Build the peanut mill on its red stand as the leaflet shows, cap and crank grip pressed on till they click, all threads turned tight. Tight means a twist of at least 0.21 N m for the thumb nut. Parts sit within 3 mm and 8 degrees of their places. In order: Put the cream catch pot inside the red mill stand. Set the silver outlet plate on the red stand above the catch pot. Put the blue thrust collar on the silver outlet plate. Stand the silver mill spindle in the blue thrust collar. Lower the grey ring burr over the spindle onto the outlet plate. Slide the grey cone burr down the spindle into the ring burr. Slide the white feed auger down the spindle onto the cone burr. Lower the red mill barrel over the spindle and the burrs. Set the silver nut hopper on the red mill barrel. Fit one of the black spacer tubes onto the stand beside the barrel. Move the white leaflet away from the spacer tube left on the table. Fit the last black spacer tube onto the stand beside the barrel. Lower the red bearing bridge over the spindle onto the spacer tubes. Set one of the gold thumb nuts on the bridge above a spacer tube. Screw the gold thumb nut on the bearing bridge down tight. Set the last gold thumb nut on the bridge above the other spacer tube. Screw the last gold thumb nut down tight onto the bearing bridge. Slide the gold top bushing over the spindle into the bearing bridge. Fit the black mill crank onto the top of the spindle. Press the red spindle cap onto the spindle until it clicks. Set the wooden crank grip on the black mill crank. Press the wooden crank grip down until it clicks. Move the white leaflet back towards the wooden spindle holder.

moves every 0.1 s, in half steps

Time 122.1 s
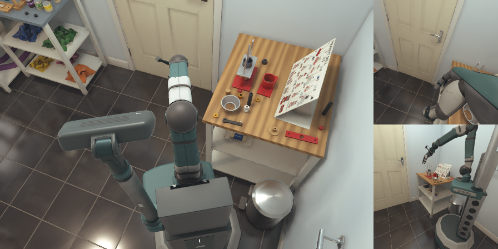C559 R471763481459591509548513587033t515514624i515580625m506544574e487681367

hold
hold
hold
hold
B500500502
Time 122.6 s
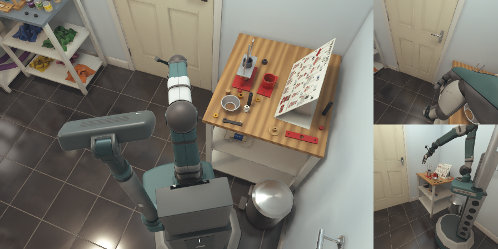C559 R470763481458590509548514587033t515514624i515580625m506544574e487681367

B500500509
B500500519
B500500530
R498498499 B500500540
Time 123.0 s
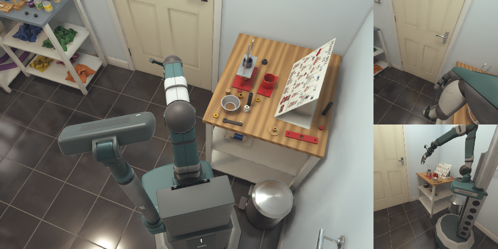C559 R462763479458590506543514589033t515514624i515580625m506544574e486681367

B500500549
B500500557
R500500500 B500500565
B500500572
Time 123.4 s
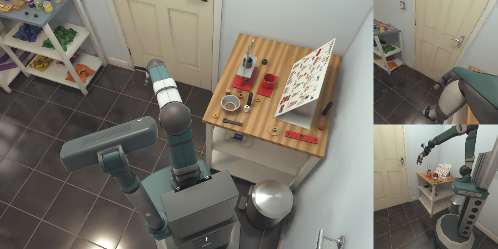C559 R439762472457590499527514595033t515514624i515580625m506544574e482681366

R498500499 B500500577
R498500499 B500500580
B500500583
B500500586
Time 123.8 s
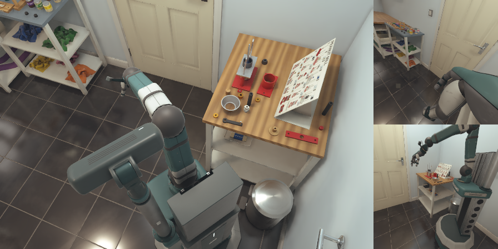C559 R410763457459590489504514599033t515514624i515580625m506544574e477681363

B500500586
B500500584
B500500582
B500500579
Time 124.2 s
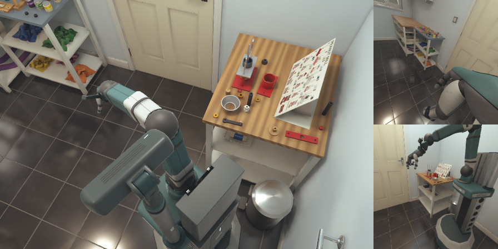C559 R385763434462590480481514597033t515514624i515580625m506544574e473681360

B500500574
B500500569
B500500562
B500500553
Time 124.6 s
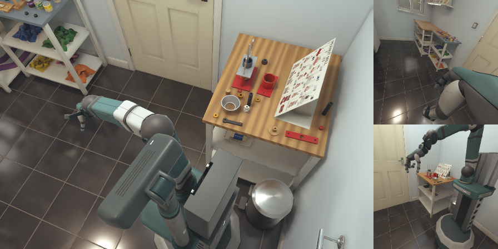C559 R370762413467590473463514592033t515514624i515580625m506544574e470681356

B500500544
R499500502 B500500535
B500500525
R502500501 B500500514
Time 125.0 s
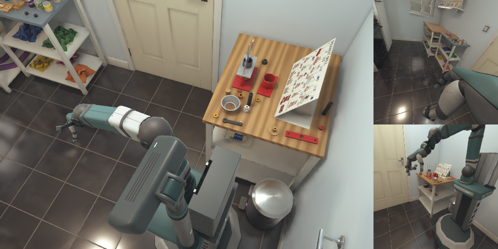C559 R364763402470590470454514588033t515514624i515580625m506544574e468681353

R502500501
B501500497
B502500491
B503500485
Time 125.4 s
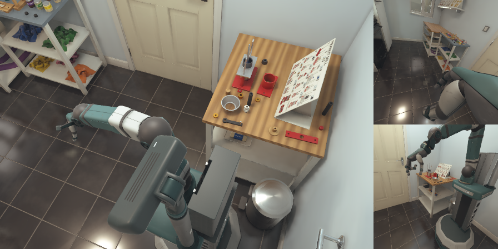C559 R364763403469590470455514588033t515514624i515580625m506544574e468681354

B503500480
B504500475
R500500503 B505500470
R500500503 B506500466
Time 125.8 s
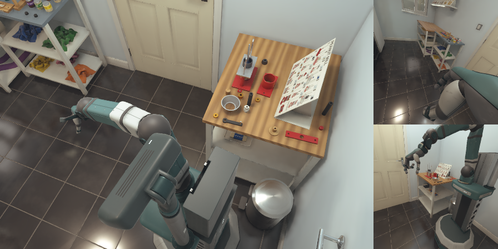C559 R367763413467590473462514591033t515514624i515580625m506544574e467681356

B506500461
B507499456
R502500501 B508499451
B509499448
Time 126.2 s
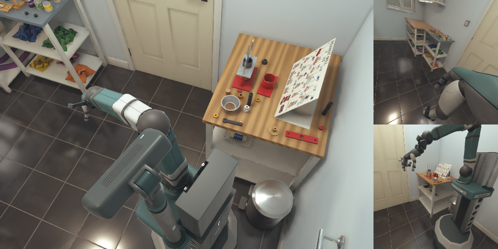C559 R374762428464590477472514595033t515514624i515580625m506544574e467681360

B510499444
R500500500500500500500 B510499439
B511499435
R502500501 B512499432
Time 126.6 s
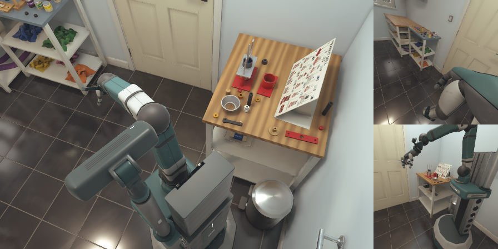C559 R389763451460590484491514599033t515514624i515580625m506544574e466681366

B512499429
B512499425
B513499422
B514499420
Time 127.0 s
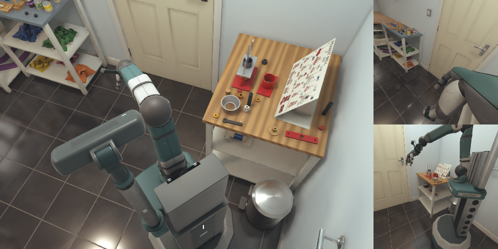C559 R410762473458590493513514598033t515514624i515580625m506544574e467681373

B514499418
B514499415
B514498413
B515498411
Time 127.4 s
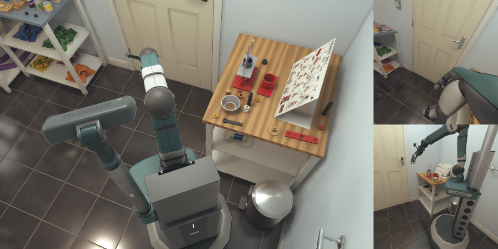C559 R440763492458590503537514592033t515514624i515580625m506544574e470681381

R502500501 B515498411
B515498410
B515498409
B515498409
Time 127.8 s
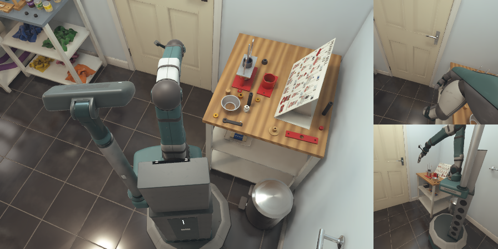C559 R475763504460590514559514580033t515514624i515580625m506544574e476681388

B515498409
B515498409
B515498410
B515498411
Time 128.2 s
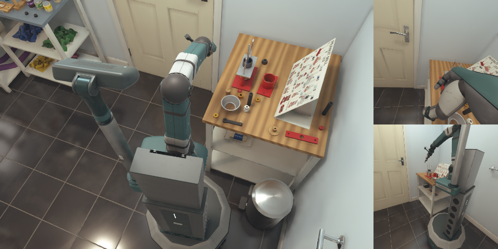C559 R512763506465590524578514561033t515514624i515580625m506544574e483681393

B515498411
B514498413
B514498415
B514498416
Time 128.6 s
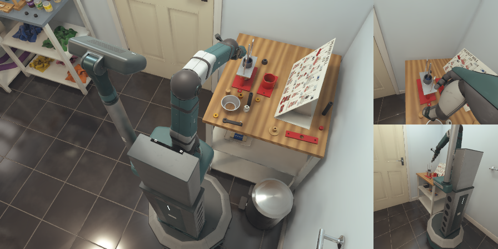C559 R547762498472590532591514540033t515514624i515580625m506544574e491681397

B513498419
B513498421
B512498424
B512498427
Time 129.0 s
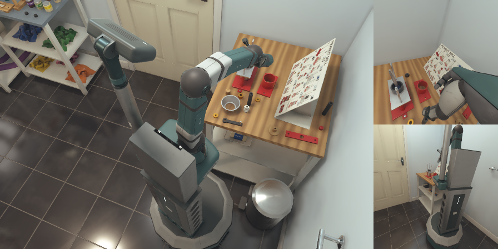C559 R575763485480590538597514519033t515514624i515580625m506544574e498681399

B511498431
B511498434
R500500500 B510498438
B509498441
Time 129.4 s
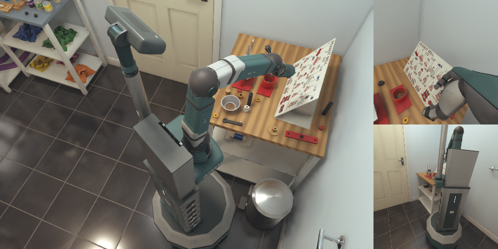C559 R594763471486590540599514502033t515514624i515580625m506544574e505681398

B508498445
B508498449
B507498454
B506498459
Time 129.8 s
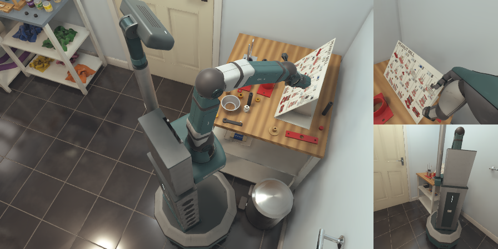C559 R610763454493590542598514487033t515514624i515580625m506544574e510681397

B505498463
B505498467
R500500500 B504498473
B503498478
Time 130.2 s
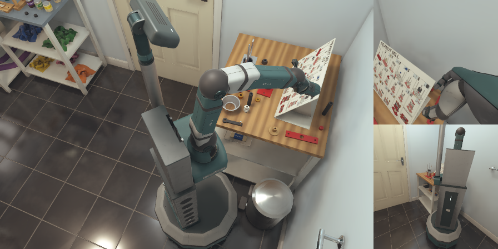C559 R618763444497590543597514478033t515514624i515580625m506544574e513681396

B502498483
R499500502 B502498486
hold
hold
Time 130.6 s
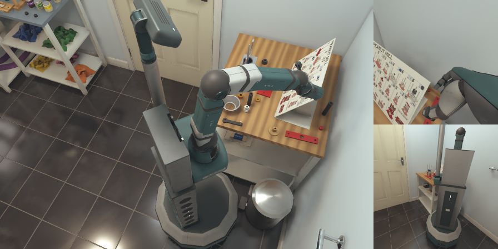C559 R620763441498590543596514475033t515514624i515580625m506544574e514681396

hold
hold
hold
hold
hold
